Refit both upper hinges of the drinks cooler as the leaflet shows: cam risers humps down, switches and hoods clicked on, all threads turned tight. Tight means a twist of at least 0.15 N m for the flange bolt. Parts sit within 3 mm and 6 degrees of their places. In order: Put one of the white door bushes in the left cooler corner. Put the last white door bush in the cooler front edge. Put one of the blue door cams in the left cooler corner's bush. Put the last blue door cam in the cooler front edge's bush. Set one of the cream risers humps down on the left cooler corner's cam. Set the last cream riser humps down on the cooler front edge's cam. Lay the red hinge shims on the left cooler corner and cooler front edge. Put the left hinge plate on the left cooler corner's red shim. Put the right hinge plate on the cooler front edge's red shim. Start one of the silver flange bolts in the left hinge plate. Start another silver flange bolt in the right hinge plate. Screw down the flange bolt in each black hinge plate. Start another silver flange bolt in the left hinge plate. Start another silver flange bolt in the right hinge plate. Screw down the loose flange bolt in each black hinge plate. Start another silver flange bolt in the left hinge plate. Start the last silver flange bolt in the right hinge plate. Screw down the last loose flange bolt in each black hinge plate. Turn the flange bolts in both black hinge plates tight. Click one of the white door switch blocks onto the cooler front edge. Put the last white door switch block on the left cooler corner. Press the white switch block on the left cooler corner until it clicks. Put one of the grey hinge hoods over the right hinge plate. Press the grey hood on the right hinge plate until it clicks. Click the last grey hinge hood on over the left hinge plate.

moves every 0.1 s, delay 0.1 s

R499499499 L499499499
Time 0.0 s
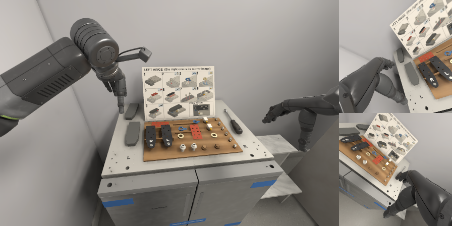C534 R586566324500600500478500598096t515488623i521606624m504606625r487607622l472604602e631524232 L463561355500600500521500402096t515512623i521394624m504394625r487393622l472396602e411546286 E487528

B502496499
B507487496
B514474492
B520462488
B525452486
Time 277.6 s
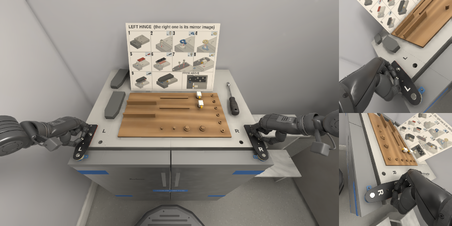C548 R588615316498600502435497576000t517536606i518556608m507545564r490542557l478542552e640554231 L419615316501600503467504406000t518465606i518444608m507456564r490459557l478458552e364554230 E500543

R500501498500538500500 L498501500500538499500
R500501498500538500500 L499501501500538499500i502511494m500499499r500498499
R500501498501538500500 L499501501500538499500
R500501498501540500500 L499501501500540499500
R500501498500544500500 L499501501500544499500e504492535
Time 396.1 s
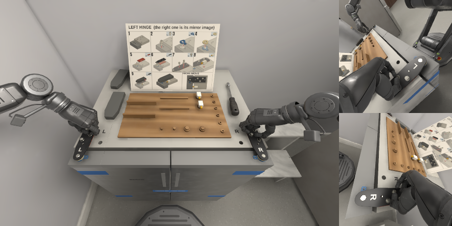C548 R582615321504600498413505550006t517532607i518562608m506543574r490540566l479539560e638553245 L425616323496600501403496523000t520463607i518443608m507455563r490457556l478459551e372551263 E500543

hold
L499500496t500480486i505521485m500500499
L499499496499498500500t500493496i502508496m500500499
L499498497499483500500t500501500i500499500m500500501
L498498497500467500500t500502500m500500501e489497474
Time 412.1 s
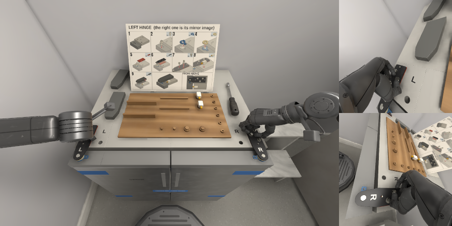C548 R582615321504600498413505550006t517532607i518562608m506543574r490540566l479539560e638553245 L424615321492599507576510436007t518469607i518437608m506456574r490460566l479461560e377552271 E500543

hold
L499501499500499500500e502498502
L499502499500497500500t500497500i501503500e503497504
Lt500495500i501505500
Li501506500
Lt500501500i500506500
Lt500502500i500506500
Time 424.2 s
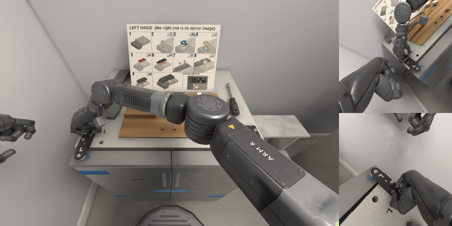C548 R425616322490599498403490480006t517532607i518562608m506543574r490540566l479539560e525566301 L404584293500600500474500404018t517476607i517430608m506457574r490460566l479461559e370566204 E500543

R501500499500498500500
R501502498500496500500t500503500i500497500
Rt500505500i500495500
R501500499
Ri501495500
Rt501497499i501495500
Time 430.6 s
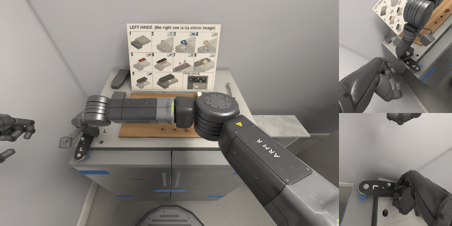C548 R426616322491599505411490545001t512535607i519556609m507545563r490543556l478542551e532566304 L404584293500600500474500404018t517476607i517430608m506457574r490460566l479461559e370566204 E500543

Rt502495500i500506500m500499503r500499502l501499502
Rt503497500i499505499m500499507r500497504l500499503 L501499499
Rt504499500m500498508r500498506l501498506
Rm499499507r500500504l500499503
Rt502501500r500500503
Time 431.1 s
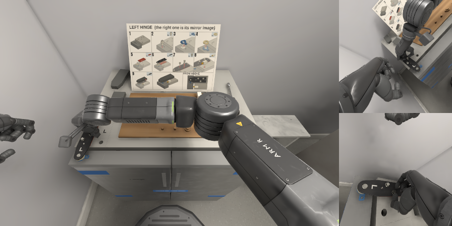C548 R426615322491599505411490545007t515531607i518562608m507544570r490540560l478541554e531566304 L404584293500600500474500404018t517476607i517430608m506457574r490460566l479461559e370566204 E500543

R501498500r500500502l500500502
R501491500m500501501r500499503
R501484500r500500502
R501478499r500500502l500500501 L501499500
R502477499m500500501l501500501
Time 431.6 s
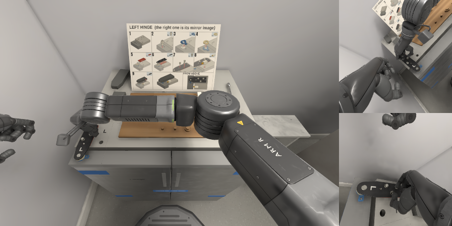C548 R426611322491599505411489545006t517532607i518563608m506544573r490540565l478540558e531564304 L404584293500600500474500404018t517476607i517430608m506457574r490460566l479461559e370566204 E500543

R501483500
R501493500
Rl500499501
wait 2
Rt501499501i500501502m500500501
Rt501492509i499509511m499501512
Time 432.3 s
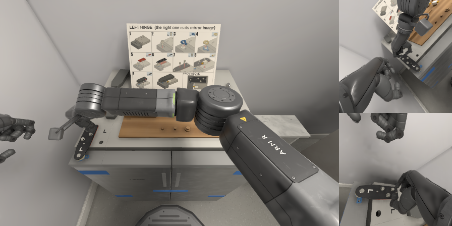C548 R426606322491599505411490545006t517532607i518563608m506543574r490540566l478539559e531562305 L404584293500600500474500404018t517476607i517430608m506457574r490460566l479461559e370566204 E500543

Rt501478517i501524517m499511532
Rt500464516i504536513m498540547
Rt500468508i503532504m500560538
Rt497478500i503518499m501546519
Rt497489498i504507499m502528503
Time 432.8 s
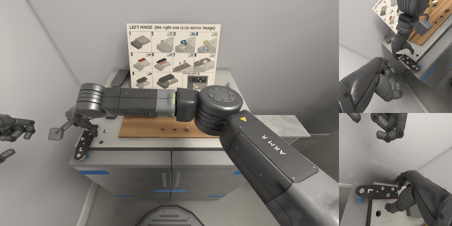C548 R426606322491599505411490545084t518496625i520602625m505588625r490540566l478539559e531562305 L404584293500600500474500404018t517476607i517430608m506457574r490460566l479461559e370566204 E500543

Rm501511500
hold
R502496500t500509501i501492501m500493500
R504491501499499500500t500511501i500488501m500489499
R510487504499498500500t500513501i500488501m500489500
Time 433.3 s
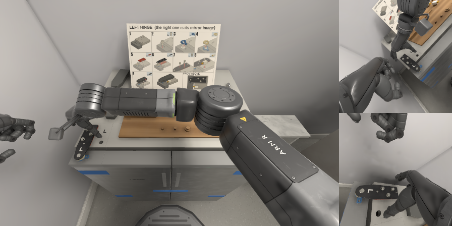C548 R426606322491599505411490545093t515493624i524601625m506601626r490540566l478539559e532561305 L404584293500600500474500404018t517476607i517430608m506457574r490460566l479461559e370566204 E500543

R521488509500497500500t500512500i500489500m500489500
R534491515500496499500t500512500i500489500m500488500
R545494521499495499500t500512500i500490500m500488500e539497509
R552496524499494499500t500512500i500489500m500488500e544493509
R555498525499494499500t500511500i500489500m500488500e547495506
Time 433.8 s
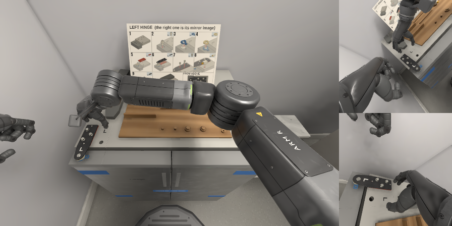C548 R438601327492600504409491540060t515510624i524584626m506585625r490540566l478539559e543560308 L404584293500600500474500404018t517476607i517430608m506457574r490460566l479461559e370566204 E500543

R554499524499494498500t500509500i500488500m500488500e543500503
R554498524499494498500t500508500i500494500m500495500e541503500
R554499524499493498500t500502500i500495500m500496500e539504498
R555498525499493499500t500503500e538504496
R555499525500494499500t500504499i500495499m500496499e535504495
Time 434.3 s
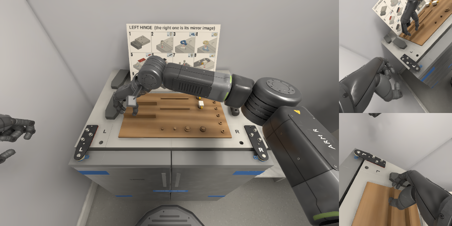C548 R465601340494600502405494530033t515523625i524571626m506571625r490540566l478539559e566560309 L404584293500600500474500404018t517476607i517430608m506457574r490460566l479461559e370566203 E500543

R555499525500494498500t500501500i500499500m500499500
R554499524500494498500
R554498524499493498500t500499500
R554499524499493498500
R554498525500494499500
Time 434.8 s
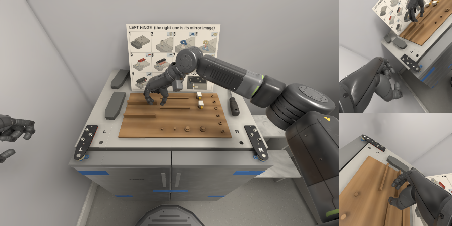C548 R492601352496600501402496519030t515524624i524569626m506569625r490540566l478539559e582562306 L404584293500600500474500404018t517476607i517430608m506457574r490460566l479461559e370566203 E500543

R554499525500494499500e515497495
R555498525500494498500
R555498524500494498500
R552499523500494498500
R547501521500494498500
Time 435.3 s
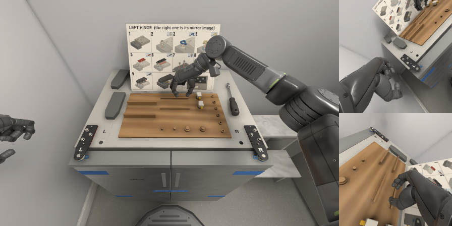C548 R522600366498600500400498508030t515524624i524569626m506569625r490540566l478539559e589562304 L404584293500600500474500404018t517476607i517430608m506457574r490460566l479461559e370566203 E500543

R538501517500495499500
R529503512500497499500
R518505507
R511506504
R505504501
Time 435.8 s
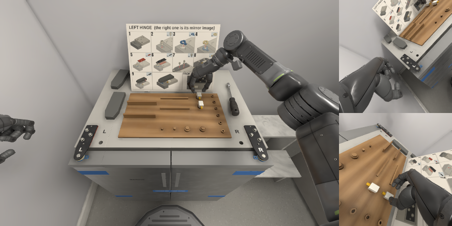C548 R537602373500600499400500502030t515524624i524569626m506569625r490540566l478539559e586561304 L404584293500600500474500404018t517476607i517430608m506457574r490460566l479461559e370566203 E500543

hold
hold
hold
R501501499501499500500
R500504499
R500505498
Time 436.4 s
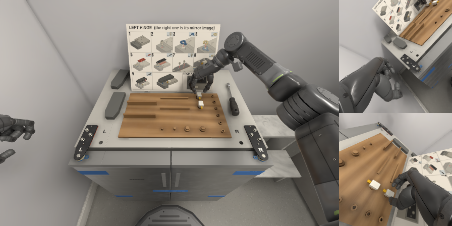C548 R538604373500600500400500501030t515524624i524569626m506569625r490540566l478539559e587562304 L404584293500600500474500404018t517476607i517430608m506457574r490460566l479461559e370566203 E500543

R500504499
R501504499
R501504499
R501504499
R501504500
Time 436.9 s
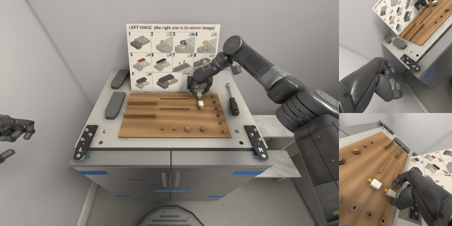C548 R538606373500600500400500501030t515524624i524569626m506569625r490540566l478539559e587563304 L404584293500600500474500404018t517476607i517430608m506457574r490460566l479461559e370566203 E500543

R501504500
R501504499
R501503499
R502502499
hold
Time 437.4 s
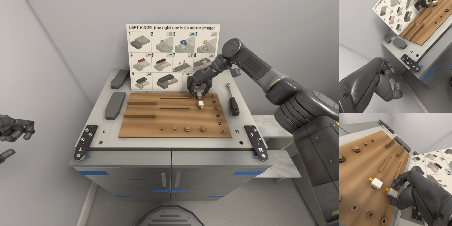C548 R538609373500600500400500501030t515524624i524569626m506569625r490540566l478539559e586564304 L404584293500600500474500404018t517476607i517430608m506457574r490460566l479461559e370566203 E500543

hold
Rt500504500i500494500m500495500
hold
Ri500494500m500495500
Rt500504501i500494500m500495500
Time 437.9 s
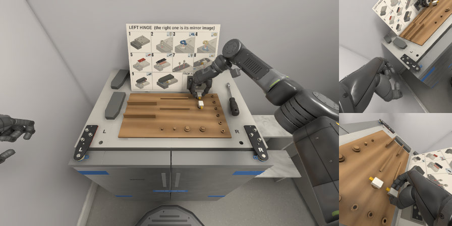C548 R538609373500600500400500501021t515528624i524563626m506564625r490540566l478539559e587564304 L404584293500600500474500404018t517476607i517430608m506457574r490460566l479461559e370566203 E500543

Rt500503500i500494500m500495500
Rt500504500i500493500m500495500
Rt500506499i499496499m500498499
Rt502525491i497488495m500490495r500500498l501500499
Rt505541480i496480490m499482490r500500497l501500497
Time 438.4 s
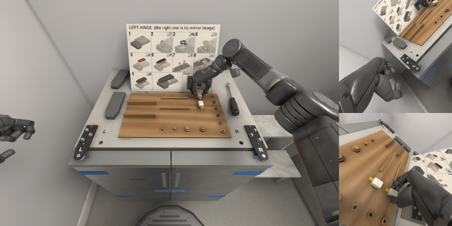C548 R538609373500600500400500501017t515528625i524559626m506561626r490540566l478539559e587564304 L404584293500600500474500404018t517476607i517430608m506457574r490460566l479461559e370566203 E500543

Rt508548472i495475487m499478487
Rt507546474r500500497l501500497
Ri493475488m499476487r500500497l501500498
Rt508546474l501500498
Rt508546473m500477487r500500497l500500498
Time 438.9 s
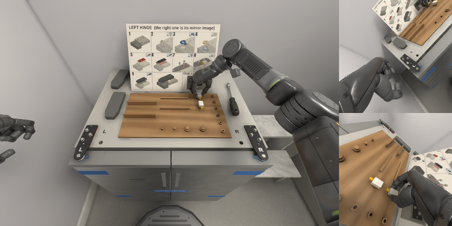C548 R538609373500600500400500501013t514531624i524559626m505560625r490540561l480539555e587564304 L404584293500600500474500404018t517476607i517430608m506457574r490460566l479461559e370566203 E500543

hold
Rr500501497l500500498
Lt500501502i500498504m500500502
Lt501509511i500488513m499497517
Ri494474487r499501498l500501499 Lt502522517i502475517m499482538
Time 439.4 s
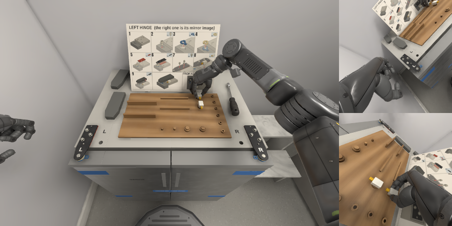C548 R538609373500600500400500501013t514532624i524559626m507561625r490541558l479539553e587564304 L404584293500600500474500404019t517477608i517429610m506457576r490460566l479461559e370566203 E500543

Lt499531514i506469512m500449547
Lt500527506i505480504m501446534
Rt509546473r500502499l500501499 Lt497515500i505490499m501459512
Lt498507498i503496499m501478500
Lt498503499
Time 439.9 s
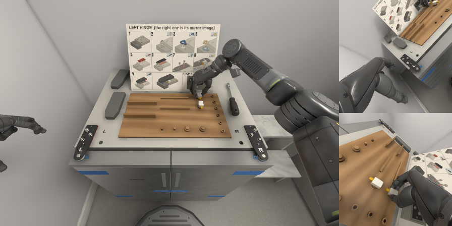C548 R538609373500600500400500501013t515531624i526559626m507561625r490542556l478541551e586564304 L404584293500600500474500404096t516511623i523395624m506400625r490460566l479461559e370566203 E500543

hold
R501497499 L504499501500501500500t500490501i500510501m500508500
R501493499e501493501 L510500503500503500500t500484501i500512501m500513500
R501488500 L518501507500505500500t500484501i500512500m500513500
R501484500 L527502512500507500500t499487500i500511500m500512500
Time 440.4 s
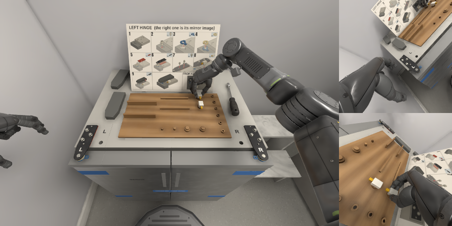C548 R538607373500600500400500501013t515531624i526559626m507561625r490543556l478541551e587562304 L407585294500600500470500405078t516498624i524406625m506406625r490460566l479461559e369565206 E500543

R503482495501499500500 L537503517500510500500t499486500i500513500m500512500
R508480485 L546504521500513500500t500487500i500513500m500512500
R516482473502500500500 L553505524500514500500t500488500i500512500m500512500
R524488459503501500500 L554505524500515500500t500490500i500512500m500512500
R528494449503500501500e559504462 L555504525501515500500t500499500i500502500m500502500
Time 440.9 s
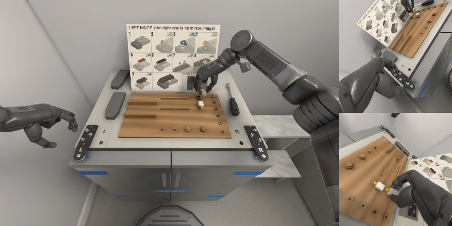C548 R543599363501600504400501501013t515531624i526559626m507561625r490543556l478541551e601561297 L430588305499600499450499413042t515481624i524424625m506424625r490460566l479461559e365553229 E500543

R530498444503500501500 L554504524501515499500t501483497i499509499m500508498r500499498l500500499
R529499445503500500500 L553505524501515499500t500499500i500503500m500503500r500499500l501500500
R529499445503500500500 L553505525500515500500t500498500i500504500e518479564
R529499445503500501500t510546473i493474487m497476486l500501500 L554505526500515500500t500496500i500503500m500502500r500500501e524480564
R530499444503500501500 L554505526501515500500t502477493i499511497m500510496r500500498l500500498e530483560
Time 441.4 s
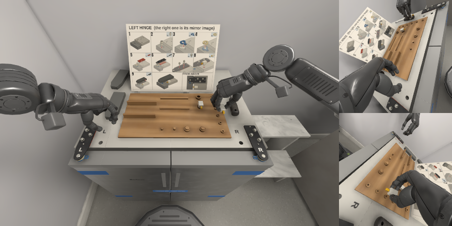C548 R557598337500599510400500501013t515531624i525559626m507560625r490543556l478541551e626562273 L457591318499600499429499429030t515475624i524431625m506429625r490459566l479461559e372543261 E500543

R529503446502500500500 L553506525501515499500t500499500i500501500m500502500r500501500l500500501e533490555
R528504448502500500500 L553504525501515499500t500508502i500497501m500499502l500500501e537492552
R523511456502499500500m498479488 L552505525501515499500t499515504m500495503
R516517469502499500500 L552505525501515499500r500500501
R508521482501500500500 L552505526501515500500
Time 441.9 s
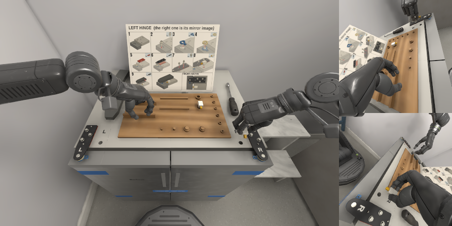C548 R569603314500599515400500500013t519531624i524560626m506558625r490543556l478542551e637558248 L483594331500600499413499451029t515475624i523431625m506431626r490460566l479461560e391540288 E500543

R503519493 L552506526500515500500
R500513498t504547473i494472486 L552505526500515499500e552507535
R500506500 L551506525501515499500
L551504525501515499500
L552505524501515500500
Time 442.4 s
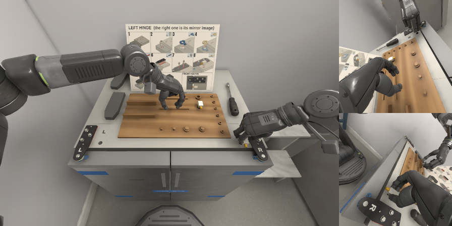C548 R570609312500599515400500501013t518531624i524559626m505558625r490543556l478542551e638559245 L510597344499600499403499475030t515476624i523431625m506431626r490460566l479461560e417545304 E500543

L551505525501514500500
L549506524501514500500
L544506522501513499500e565512507
L535505518501510499500
Rt504547473 L524506513501506499500
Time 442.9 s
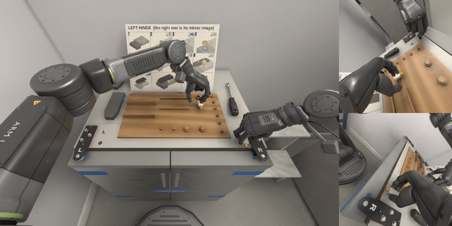C548 R570609312500599515400500501013t518531624i524559626m505558625r490543556l478542551e637559245 L534601355500600499400500498030t515476624i523431625m506431626r490460566l479461560e449552310 E500543

L514508507501503500500
L506507503
hold
hold
Rt503547473m500481489
